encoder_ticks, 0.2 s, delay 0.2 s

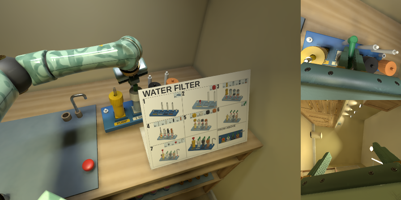R joints 6 22 -120 35 -64 108 -149, -191 -203 744, -79 54 29, 0 -47 88, 110. L joints 82 45 -80 104 85 -106 -46, 561 253 1048, 47 19 -86, 63 -76 18, 13. Torso joints 384. Base. Camera 126 27 1423, 67 23 -71, 33 -94 0
2111,2296,685,2441,1323,3275,351,110,2983,2562,1138,3232,3017,844,1519,13,384,0,0,2048

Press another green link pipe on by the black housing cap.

2112,2297,686,2445,1323,3274,353,110,2984,2563,1137,3235,3018,842,1522,25,384,0,0,2048
